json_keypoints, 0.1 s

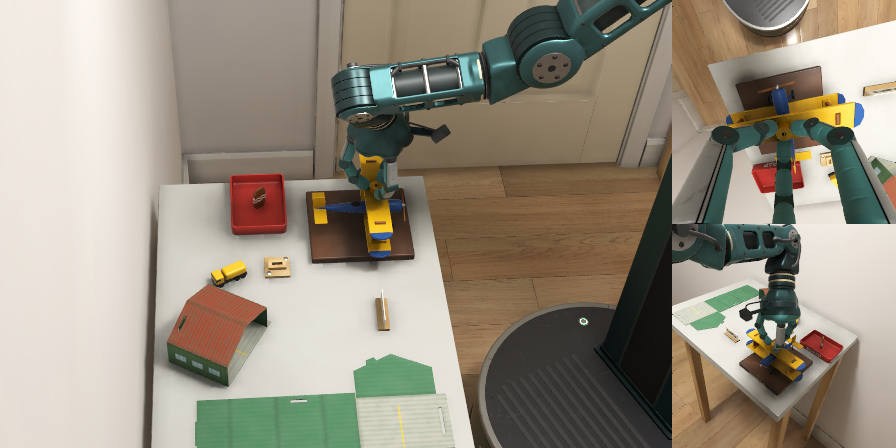R 470 -216 103, 0 0 -100, 91 42 1, 18, tips 0 -18 152, 16 9 152, -14 8 151. Base. Camera 1143 824 1362, -34 -58 -74, -88 47 4
{"arm": {"points": [469.3, -216.0, 222.6, 452.6, -223.7, 102.5, 487.0, -207.6, 102.7], "thumb": [0.0, -17.8, 152.0], "index": [15.5, 9.0, 151.8], "middle": [-14.0, 8.1, 150.7]}, "base": [0.0, 0.0, 0.000]}

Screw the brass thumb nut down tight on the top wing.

{"arm": {"points": [468.8, -215.1, 223.6, 457.3, -232.6, 103.5, 481.3, -197.4, 103.6], "thumb": [0.0, -20.9, 152.0], "index": [18.0, 10.5, 151.7], "middle": [-17.0, 10.1, 151.2]}}
